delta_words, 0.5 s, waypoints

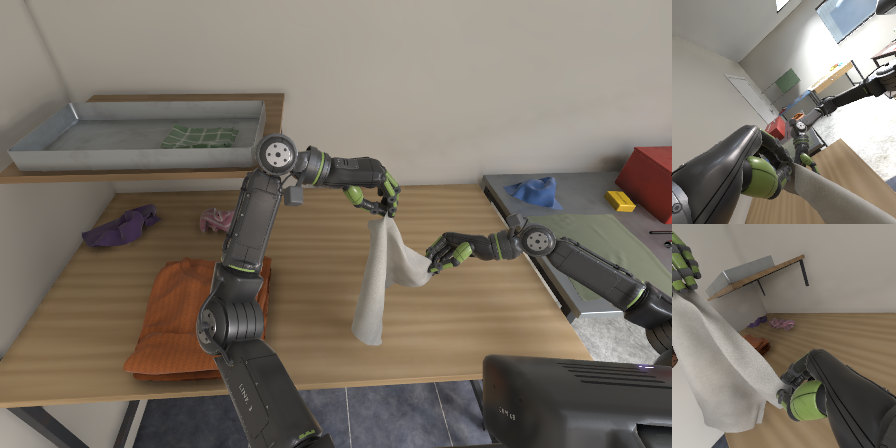R 222 595 550, -72 54 -44, -51 1 86, 0, tips 15 48 121, 20 58 126, 4 54 124, -12 51 121, -27 53 109. L 94 410 521, 50 87 4, -86 50 -7, 0, tips 15 -48 120, 23 -58 125, 4 -57 125, -12 -52 122, -28 -54 110. Base. Camera 777, 1 65 76, 100 -1 0

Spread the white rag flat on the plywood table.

R right 57 up 30 near 30 tipaway 5 cw 7 tipright 10t503520490i499482493m501495498r500500500l500500500 L right 5 down 20 near 25 ccw 6 open 1t503482490i498516493m501507497r500500500l500500500 B500500500
